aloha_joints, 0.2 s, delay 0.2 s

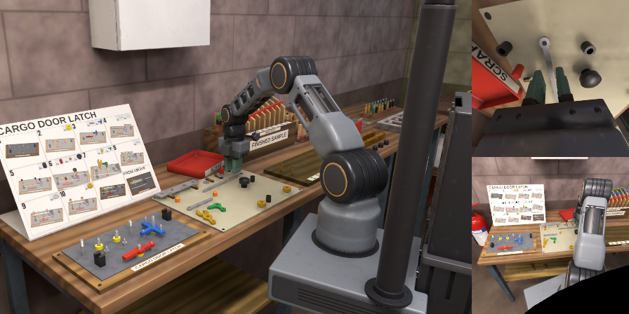R joints 34 46 81 0 54 68, 507 -307 42, 0 0 -100, -98 22 0, 22. Torso joints 510. Base. Camera -83 941 562, 40 -86 -33, -90 -43 3
[0.602, 0.799, 1.405, 0.002, 0.935, 1.188, 0.23, 0.510, 0.000, 0.000, 0.000]

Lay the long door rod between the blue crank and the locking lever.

[0.601, 0.850, 1.407, 0.002, 0.883, 1.188, 0.23, 0.510, 0.000, 0.000, 0.000]
